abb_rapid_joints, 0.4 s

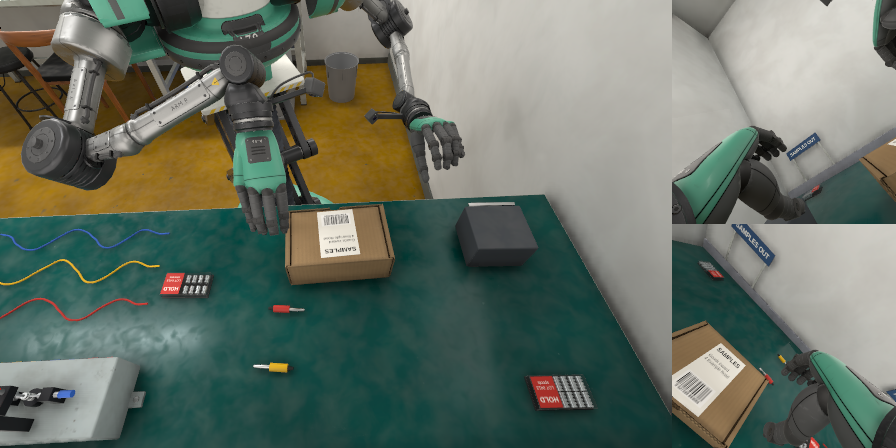R joints 64 36 -59 123 29 -111 76, 474 -109 176, 3 -6 -100, 96 -29 5, 70, tips 15 5 124, 21 90 125, 4 89 125, -13 90 121, -27 90 109. L joints -7 53 -13 119 -102 -17 146, 520 209 151, 82 -32 -47, -43 17 -88, 70, tips 15 -4 125, 21 -89 126, 4 -89 125, -12 -90 122, -27 -91 108. Torso joints 242. Base. Camera 823 -184 606, -51 28 -81, 50 87 -1
T_ROB_R: MoveAbsJ [64.1,36.3,-59.4,123.3,29.3,-110.8,76.3], vmax, fine, tool0;
T_ROB_R: g_MoveTo 69.7;
T_ROB_R: Set_thumb [15.0,4.6,124.2];
T_ROB_R: Set_index [21.1,89.6,125.3];
T_ROB_R: Set_middle [4.0,88.9,125.2];
T_ROB_R: Set_ring [-12.5,89.9,121.3];
T_ROB_R: Set_little [-27.2,89.7,109.0];
T_ROB_L: MoveAbsJ [-7.0,53.5,-13.3,119.0,-102.2,-16.9,146.5], vmax, fine, tool0;
T_ROB_L: g_MoveTo 70.0;
T_ROB_L: Set_thumb [14.9,-4.2,124.9];
T_ROB_L: Set_index [21.0,-89.4,125.6];
T_ROB_L: Set_middle [4.0,-89.1,125.3];
T_ROB_L: Set_ring [-12.2,-90.1,121.8];
T_ROB_L: Set_little [-27.4,-91.5,108.4];
Set_torso [241.9];
Set_base [0.0,0.0,0.0];

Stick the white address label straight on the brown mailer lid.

T_ROB_R: MoveAbsJ [63.8,39.0,-57.3,126.3,31.4,-111.8,75.2], vmax, fine, tool0;
T_ROB_R: Set_thumb [15.3,4.6,124.9];
T_ROB_R: Set_index [21.0,89.3,125.3];
T_ROB_R: Set_middle [4.1,88.5,125.1];
T_ROB_R: Set_ring [-12.5,90.1,121.3];
T_ROB_R: Set_little [-27.5,91.5,108.4];
T_ROB_L: MoveAbsJ [-7.0,53.4,-13.2,119.1,-102.2,-16.9,146.4], vmax, fine, tool0;
T_ROB_L: Set_thumb [14.9,-4.3,124.9];
T_ROB_L: Set_index [20.9,-89.1,125.5];
T_ROB_L: Set_middle [4.1,-89.1,125.3];
T_ROB_L: Set_ring [-12.2,-90.3,121.8];
T_ROB_L: Set_little [-27.6,-92.0,108.3];
Set_base [0.1,0.2,0.0];
